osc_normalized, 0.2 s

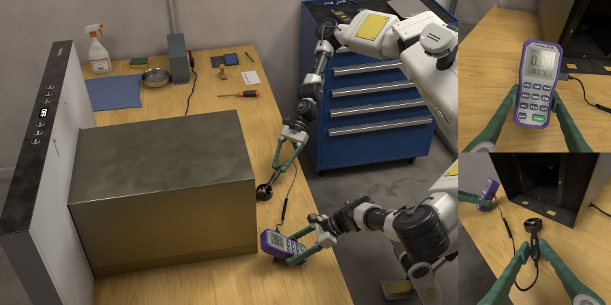R 601 -198 62, 56 61 -56, 73 -68 0, 20. L 649 195 42, 76 -11 -64, -14 -99 0, 66. Camera 916 1229 1338, -7 -77 -63, -99 14 -6

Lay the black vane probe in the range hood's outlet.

[0.003, 0.205, 0.031, -0.004, 0.003, -0.225, 1.00, 0.000, -0.001, 0.000, 0.000, 0.000, 0.000, 0.05]
